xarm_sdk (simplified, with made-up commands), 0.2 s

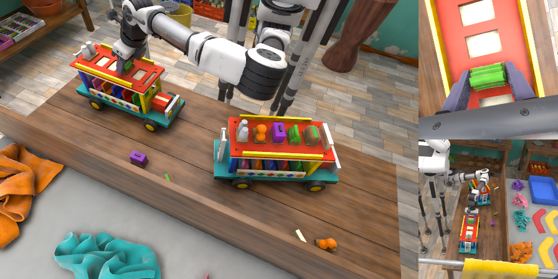R 458 -442 208, -4 -43 -90, -99 10 0, 50. Base. Camera 997 -8 721, -56 -12 -82, -30 95 6
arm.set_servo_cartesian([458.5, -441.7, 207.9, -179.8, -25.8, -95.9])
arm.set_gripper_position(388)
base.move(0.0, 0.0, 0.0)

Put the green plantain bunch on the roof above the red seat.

arm.set_servo_cartesian([458.5, -441.7, 203.6, -179.8, -25.7, -95.9])
arm.set_gripper_position(311)
